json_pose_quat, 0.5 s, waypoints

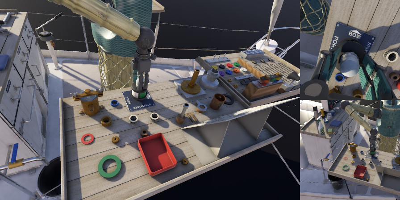R 592 -163 122, 0 0 -100, 100 -6 0, 56. Base. Camera 1131 -471 629, -57 41 -71, 48 87 12
{"arm": {"position": [0.592, -0.163, 0.122], "rotation": [0.002, 0.727, 0.687, -0.001], "gripper": 0.056}, "base": [0.000, 0.000, 0.000]}

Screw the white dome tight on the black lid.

{"arm": {"position": [0.591, -0.164, 0.121], "rotation": [0.002, 0.291, 0.957, 0.000]}}
